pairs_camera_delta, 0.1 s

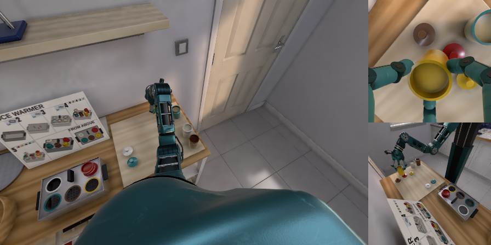R -158 -96 792, -8 37 93, 64 73 -24, 50, tips 0 -33 152, 29 17 152, -29 16 152. Base. Camera 1606, 0 -58 -82

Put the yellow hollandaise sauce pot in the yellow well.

position x=-31 y=+33 z=-31 rotation rx=-0.4 ry=-3.8 rz=-5.3 grip=-15 thumb thumb_x=+0 thumb_y=+28 thumb_z=-13 index index_x=-34 index_y=-20 index_z=-19 middle middle_x=+33 middle_y=-19 middle_z=-19 | base forward=+0 left=+0 turn_left=+0.0
